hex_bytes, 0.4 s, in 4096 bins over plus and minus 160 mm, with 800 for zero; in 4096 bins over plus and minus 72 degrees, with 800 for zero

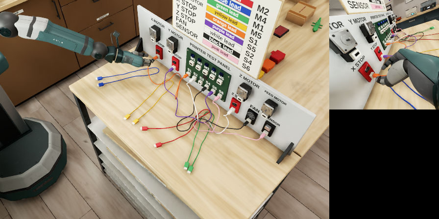R -80 934 1046, 62 47 63, 69 5 -72, 15, tips 15 26 124, 15 68 125, 7 44 74. Base. Camera 1009, -1 78 62, 100 1 0

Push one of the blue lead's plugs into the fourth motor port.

7B26234D18076B36ADD61800800800800800800800800800800800800
